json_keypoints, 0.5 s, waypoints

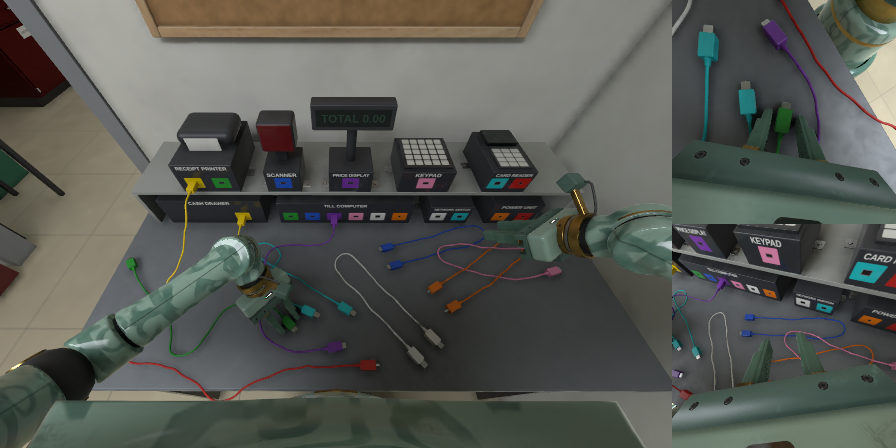R 428 -332 196, 58 36 -73, 53 -85 1, 35. L 298 113 17, -33 -37 -87, -74 67 0, 33. Base. Head 0 53. Camera 120 0 629, 60 0 -80, 0 -100 0
{"right": {"points": [358.0, -375.5, 283.3, 413.4, -309.2, 195.7, 442.4, -355.5, 196.0]}, "left": {"points": [338.2, 157.6, 120.5, 278.4, 130.7, 16.6, 317.6, 95.0, 16.8]}, "base": [0.0, 0.0, 0.000], "head": [0.001, 0.926]}

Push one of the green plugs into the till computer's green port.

{"right": {"points": [357.9, -375.1, 283.1, 413.2, -308.8, 195.5, 442.3, -355.1, 195.9]}, "left": {"points": [336.8, 157.7, 120.6, 290.7, 119.3, 16.1, 305.6, 106.0, 16.4]}, "base": [0.4, 0.0, -0.001], "head": [-0.006, 0.921]}
